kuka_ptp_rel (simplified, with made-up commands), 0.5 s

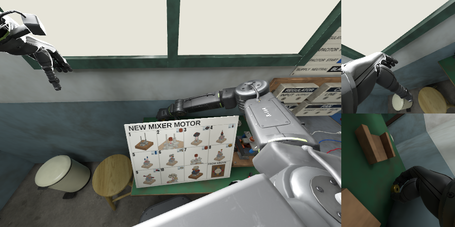R joints 83 38 -117 90 62 -17 -8, 579 -119 818, 39 -11 -91, 28 96 0, 19, tips 12 23 105, 20 54 106, 5 54 105, -8 34 53, -17 33 48. L joints 149 44 -124 109 100 -68 59, 499 178 1219, 0 0 -100, -100 0 0, 81, tips 13 10 103, 18 -89 104, 3 -90 105, -11 -90 102, -24 -88 86. Torso joints 723. Base. Camera 128 -24 1391, 63 -20 -75, -31 -95 0

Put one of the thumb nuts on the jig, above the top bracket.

R: PTP_REL {A1 3.78, A2 0.87, A3 -1.00, A4 3.04, A5 3.09, A6 -2.34, A7 -1.38}
R: GRIP(3.3)
R: SET_thumb({thumb_x -0.3, thumb_y 1.3, thumb_z -1.6})
R: SET_index({index_x -0.1, index_y -1.0, index_z 0.3})
R: SET_middle({middle_x 0.0, middle_y -0.9, middle_z -0.1})
R: SET_ring({ring_x 0.1, ring_y -0.1, ring_z -2.8})
R: SET_little({little_x -1.1, little_y 1.1, little_z -2.9})
L: PTP_REL {A1 0.10, A2 0.10, A3 0.00, A4 0.14, A5 -0.01, A6 -0.03, A7 0.05}
